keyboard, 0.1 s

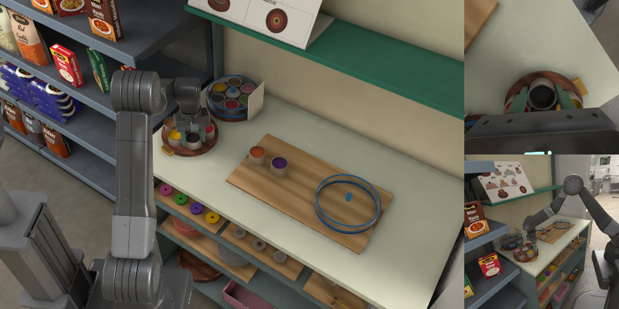R -137 1149 1064, 0 100 0, -96 0 -29, 55. Base. Camera 1200, 0 75 66, 100 0 0

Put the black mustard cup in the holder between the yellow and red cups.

> z15
